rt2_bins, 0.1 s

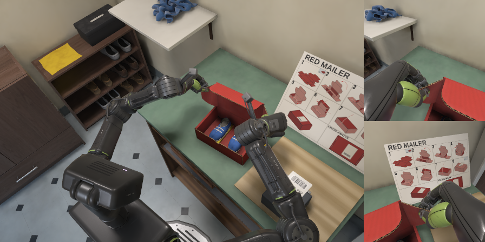R 596 -139 195, 43 45 -79, 73 -69 0, 0, tips 16 44 122, 21 55 125, 4 57 125, -13 55 121, -28 55 109. L 594 138 194, 41 -44 -80, -73 -68 0, 0, tips 15 -45 122, 19 -57 124, 3 -58 124, -12 -59 121, -28 -55 109. Base. Camera 38 -400 1025, 36 49 -79, 65 -74 -17

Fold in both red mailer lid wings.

0 124 137 127 129 127 117 255 127 126 129 128 128 128 128 128 128 128 128 128 128 128 128 124 120 127 128 127 138 255 128 129 129 128 129 128 128 128 128 128 128 128 128 128 128 128 128 128
